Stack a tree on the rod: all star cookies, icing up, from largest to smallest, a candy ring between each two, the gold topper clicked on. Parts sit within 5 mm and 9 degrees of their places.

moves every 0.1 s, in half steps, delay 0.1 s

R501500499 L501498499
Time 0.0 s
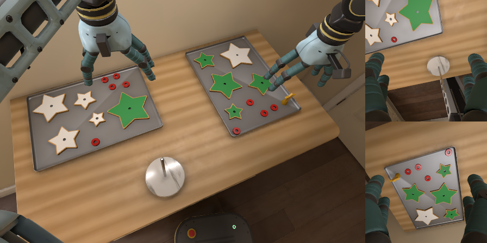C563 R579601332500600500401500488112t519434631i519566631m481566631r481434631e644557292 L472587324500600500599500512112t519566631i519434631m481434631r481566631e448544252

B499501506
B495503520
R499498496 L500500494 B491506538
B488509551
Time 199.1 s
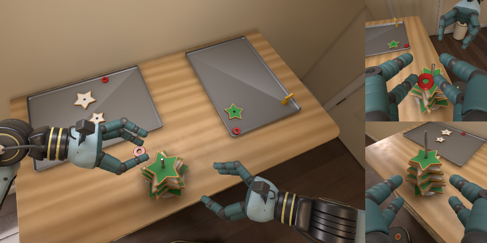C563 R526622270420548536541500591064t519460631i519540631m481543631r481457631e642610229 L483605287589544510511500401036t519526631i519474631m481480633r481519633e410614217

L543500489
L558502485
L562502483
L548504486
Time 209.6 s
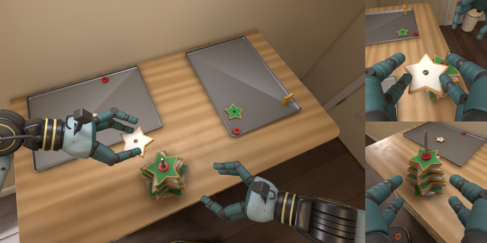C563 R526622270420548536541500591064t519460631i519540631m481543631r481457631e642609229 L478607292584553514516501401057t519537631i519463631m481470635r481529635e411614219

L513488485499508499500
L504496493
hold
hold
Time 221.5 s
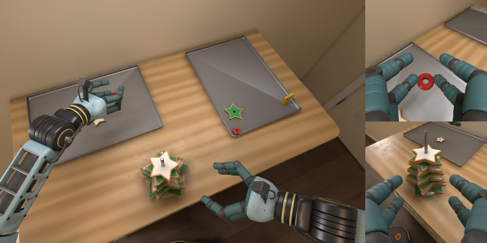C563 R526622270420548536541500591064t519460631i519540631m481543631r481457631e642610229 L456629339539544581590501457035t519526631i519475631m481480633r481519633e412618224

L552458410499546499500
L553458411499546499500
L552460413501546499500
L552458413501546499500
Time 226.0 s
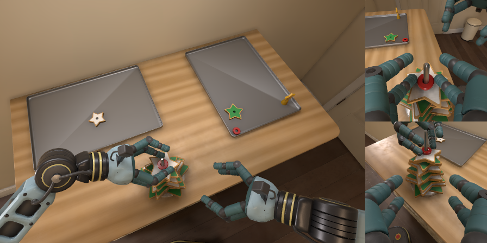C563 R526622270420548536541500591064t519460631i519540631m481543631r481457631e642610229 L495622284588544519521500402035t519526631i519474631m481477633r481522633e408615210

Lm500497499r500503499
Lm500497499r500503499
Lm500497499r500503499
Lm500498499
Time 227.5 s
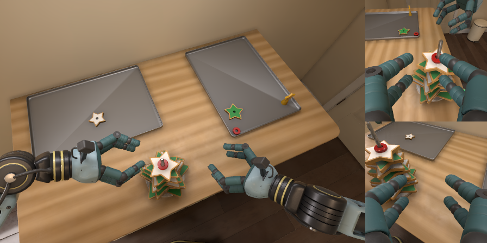C563 R534629288433548557565500576050t519467631i519533631m481534631r481466631e641613230 L476619287585545527530500405035t519526631i519474631m481472631r481528632e406612202

R546538595499546499500r500498500e476514524 L409540573499462504500
R545536594501548499500m500501500 L409542573499462504500
R545536594501548499500 L410542574499462504500
R545536594501546499500 L410542574499462504500
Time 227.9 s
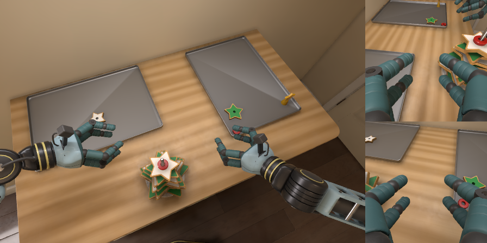C563 R542636306451549572583501556051t519467631i519533631m481534631r481467631e637616234 L459626301576547544550500414035t519526631i519474631m481471631r481528632e406612201

R546536595500546500500 L410540574499460504500
R546536595500546500500 L412540573500460503500
R545536594500546500500 L412540573500462503500
R542536591501544499500 L416538571499464504500
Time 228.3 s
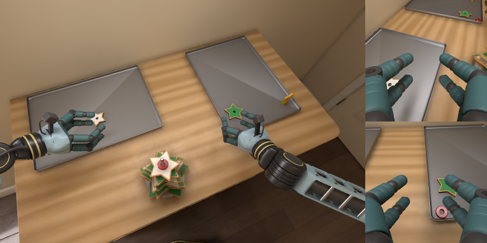C563 R550643324473550582595500531051t519466631i519533631m481533631r481466631e630620239 L443634315564548560569500427035t519526631i519474631m481471631r481528632e407614205

R535530575501538499500 L429532559497468503500
R526522555501530499500 L447524543499474501500
R518510530 L470512524
hold
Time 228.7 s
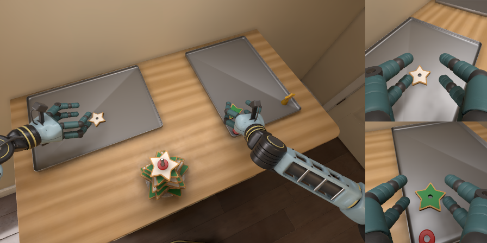C563 R556649338493550586600500508051t519466631i519533631m481533631r481466631e621622244 L429640326551550570581499441035t519526631i519474631m481471631r481528632e408617211

L499500501
hold
R501500499
hold
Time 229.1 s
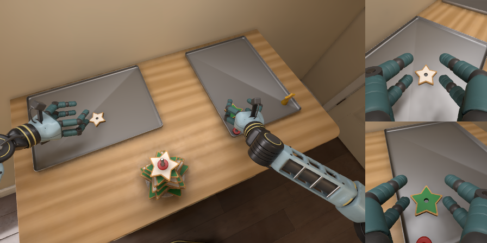C563 R557649340496550587600500505051t519466631i519533631m481533631r481466631e620623245 L427641328549550572583500444035t519526631i519474631m481471631r481528632e408617212

hold
hold
R504498499
hold
hold
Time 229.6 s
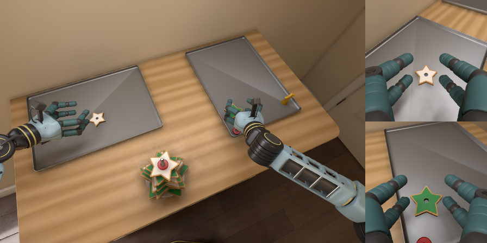C563 R557649340496550587600500505051t519466631i519533631m481533631r481466631e620623245 L427641328549550572583500444035t519526631i519474631m481471631r481528632e408617212

hold
R501514501
R501530504
R501540504
R500540503
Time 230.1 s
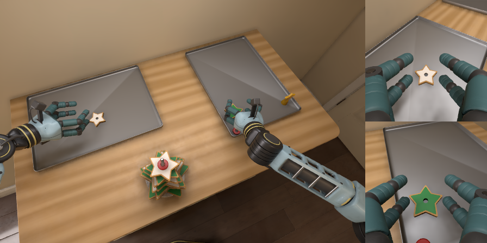C563 R557651341496550587600499505051t519466631i519533631m481533631r481466631e619624245 L427641328549550572583500444035t519526631i519474631m481471631r481528632e408617212

R501532501
R501526499
R501516499e496502501
hold
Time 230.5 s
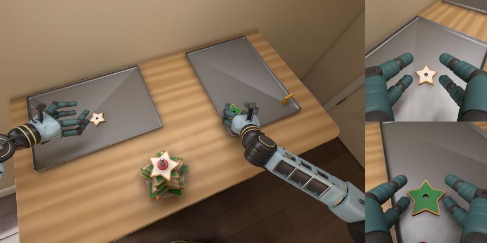C563 R557658341496550587600500505051t519466631i519533631m481533631r481466631e619627245 L427641328549550572583500444035t519526631i519474631m481471631r481528632e408617212

hold
hold
Rm500492500r500508500
Rm500493502r500507502
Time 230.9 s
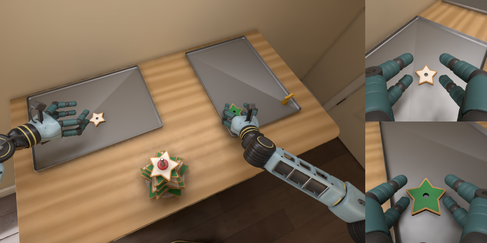C563 R557659342496550587600500505051t519466631i519533631m481533631r481467631e618626245 L427641328549550572583500444035t519526631i519474631m481471631r481528632e408617212

Rm500493502r500507502
Rm500492501r500507501
Rm500491500r500509500
Rm500490500r500509500
Rm500490499r500510500
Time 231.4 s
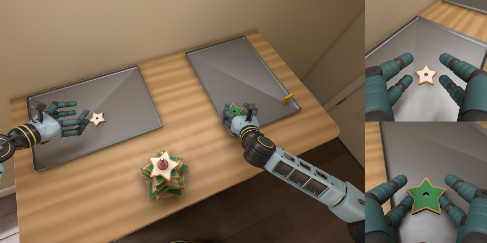C563 R557659341496550587600500505051t519466631i519533631m481526633r481473633e619626245 L427641328549550572583500444035t519526631i519474631m481471631r481528632e408617212

Rm500490499
hold
hold
R503476497
R501452496
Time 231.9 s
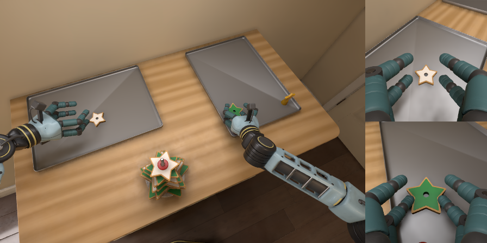C563 R557659341496550587600500505051t519466631i519533631m481526634r481473635e619626245 L427641328549550572583500444035t519526631i519474631m481471631r481528632e408617212

R493430487500494500500
R479422473500486500500
R462424453500474500500
R448430436500464500500
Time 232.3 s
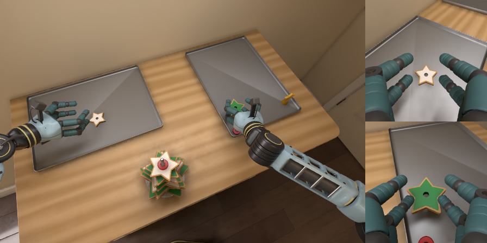C563 R555647339492550586600499510051t519466631i519533631m481526634r481473635e620622244 L427641328549550572583500444035t519526631i519474631m481471631r481528632e408617212

R438436426500458500500
R436438420497454500500
R433438420497452500500
R433440420499452501500
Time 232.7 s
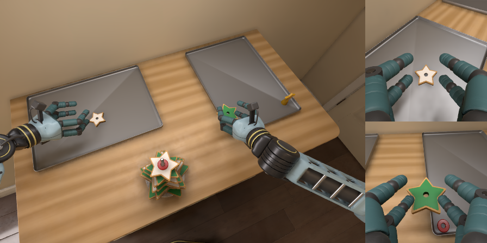C563 R544636326471550581594499534051t519466631i519533631m481526634r481473635e625617242 L427641328549550572583500444035t519526631i519474631m481471631r481528632e408617212

R433440420500454500500
R434438419500454500500
R431438419497454500500e499466499
R431438419497452500500
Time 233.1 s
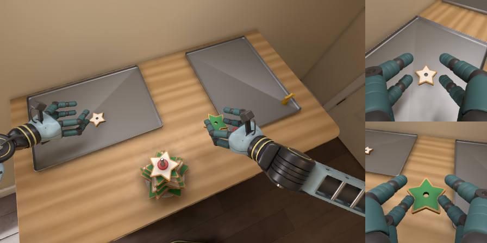C563 R533626314452551572583499556051t519466631i519533631m481526634r481473635e627612241 L427641328549550572583500444035t519526631i519474631m481471631r481528632e408617212

R431438419497452500500
R433438420500452500500
R433440420499454501500
R434440422499454501500
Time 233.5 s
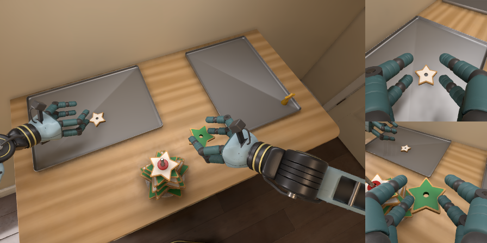C563 R519615297433552552561499579051t519466631i519533631m481526634r481473635e625607241 L427641328549550572583500444035t519526631i519474631m481471631r481528632e408617212

R445450433499462501500
R459462450500470500500
R478478472
R492488486500492500500
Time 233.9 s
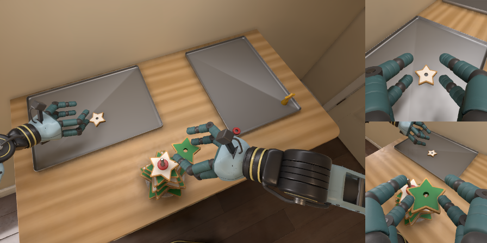C563 R509607286423552536543500590051t519466631i519533631m481526634r481473635e621604244 L427641328549550572583500444035t519526631i519474631m481471631r481528632e408617212

hold
hold
hold
R483500494500500503500
R465500490501500504500
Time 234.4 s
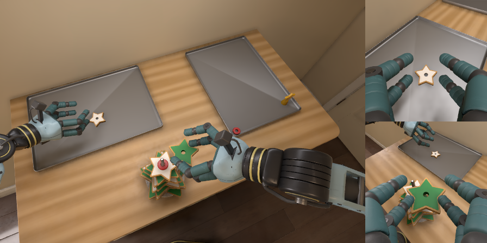C563 R508606286422553535541500591051t519466631i519533631m481526634r481473635e620604244 L427641328549550572583500444035t519526631i519474631m481471631r481528632e408617212

R448502487
R445502484503500503500
R456504487501500504500
R473506490501500504500
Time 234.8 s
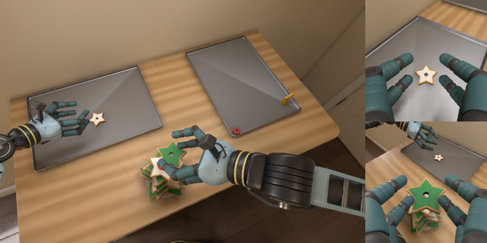C563 R500606284421551535541500591051t519466631i519533631m481526634r481473635e614603246 L427641328549550572583500444035t519526631i519474631m481471631r481528632e408617212

R489510494
R497512497
R500514497
R501516496
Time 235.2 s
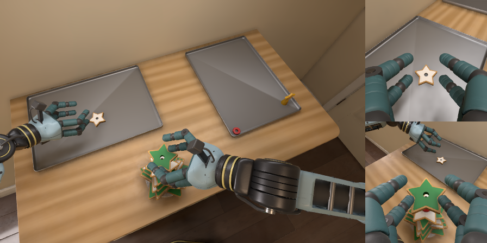C563 R497608283421550535541500591051t519466631i519533631m481526634r481473635e612603247 L427641328549550572583500444035t519526631i519474631m481471631r481528632e408617212

R503522497
R503532497
R503542497
R503548497
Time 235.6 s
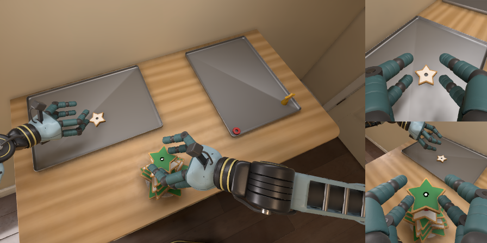C563 R496612283421549535541500591051t519466631i519533631m481526634r481473635e612605247 L427641328549550572583500444035t519526631i519474631m481471631r481528632e408617212

R501542499
R501532499
R500516497
hold
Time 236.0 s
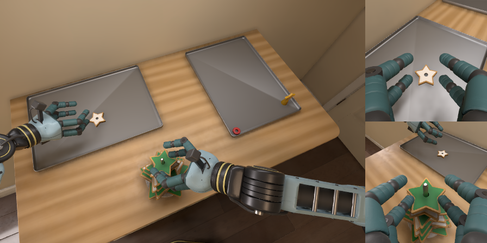C563 R496619283420549535541500591051t519466631i519533631m481526634r481473635e613609247 L427641328549550572583500444035t519526631i519474631m481471631r481528632e408617212

hold
R503500497
hold
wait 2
Rm500514500r500486500
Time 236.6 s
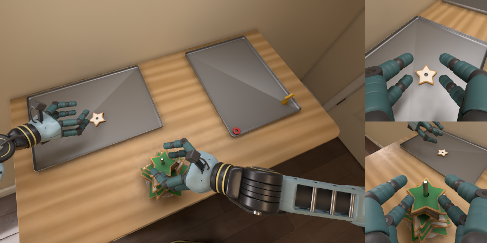C563 R496621283421549535541500591051t519466631i519533631m481526634r481473635e614610247 L427641328549550572583500444035t519526631i519474631m481471631r481528632e408617212

Rm500515500r500485500
Rm500516500r500484500
Rm500509498r500492498
Rm500502498r500498498
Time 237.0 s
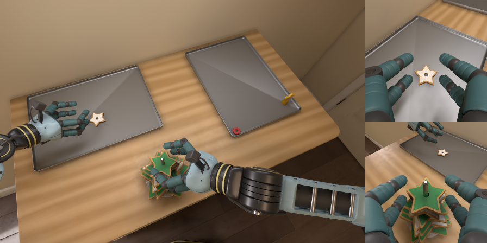C563 R496621283421549535541500591051t519466631i519533631m481540634r481459635e614610247 L427641328549550572583500444035t519526631i519474631m481471631r481528632e408617212

Rm500500498r500499498
Rm500498498r500501498
Rm500498498r500502498
Rm500498499r500503499
Rr500502499
hold
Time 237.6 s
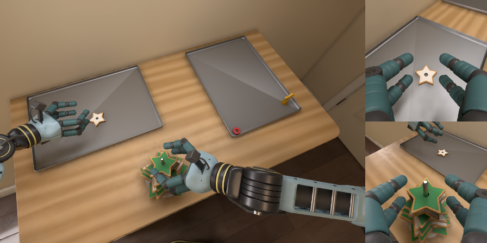C563 R496621283421549535541500591051t519466631i519533631m481539631r481460632e614610247 L427641328549550572583500444035t519526631i519474631m481471631r481528632e408617212

hold
R506476494t500505500i500495500m500488500r500511500
R516456493r500512500
R547452488500504500500t500505500i500495500m500488500r500512500
R578468488501508501500t500505500i500495500m500494500r500505500
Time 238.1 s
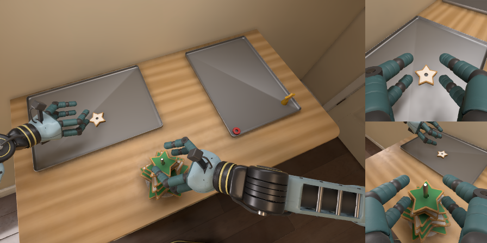C563 R498616283421549535541500591044t519470631i519530631m481530631r481470631e614608247 L427641328549550572583500444035t519526631i519474631m481471631r481528632e408617212

R595502511501518501500t500505500i500495500m500495500r500505500e574504467
R596534540501528501500t500502500i500496499m500496499r500504499e567518468
R590554560501534501500t500506499i500489498m500488497r500512497e555524471
R589560567501536501500t500503500i500495499m500494499r500505499
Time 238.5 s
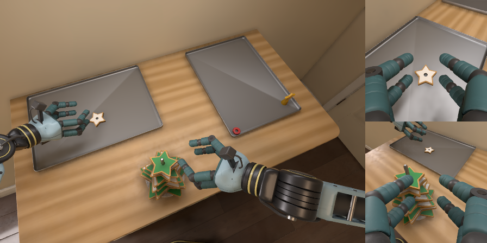C563 R514617286425548545552500586034t519475631i519525631m481524631r481476631e625608242 L427640328549550572583500444035t519526631i519474631m481471631r481528632e408617212

R589560567501538501500t500501500i500500501m500502500r500499500
R587560566501538501500i500504501r500495501
R587560566503538503500t500498500m500505501r500496501
R587560569503538503500
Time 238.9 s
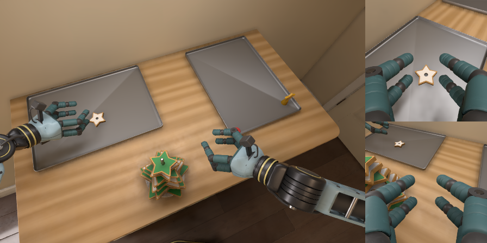C563 R529628299437547561570500572030t519477631i519523631m481522630r481477630e633614237 L427641328549550572583500444035t519526631i519474631m481471631r481528632e408617212

R587560569504538501500
R587558569503538500500
R587558566503538500500
R583556564504536501500
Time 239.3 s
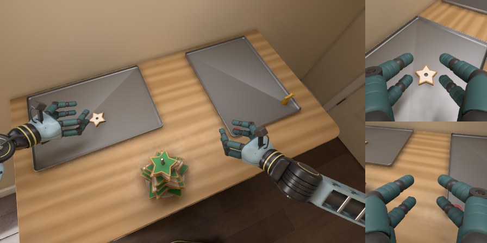C563 R545639312452545575584500554032t519476631i519524631m481524631r481476631e638621233 L427641328549550572583500444035t519526631i519474631m481471631r481528632e408617212

R569548553504530501500
R553536540503524500500
R532520521
hold
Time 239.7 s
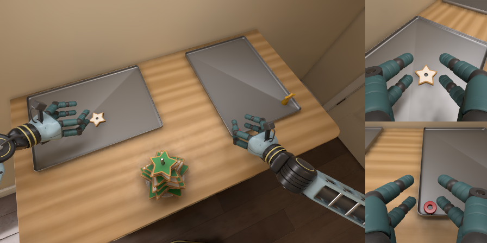C563 R557647322465544583592500539032t519476631i519524631m481524631r481476631e638626232 L427641328549550572583500444035t519526631i519474631m481471631r481528632e408617212

R506500500500502500500
hold
hold
R500504500t500504500i500495500m500495500r500505500
R500512500
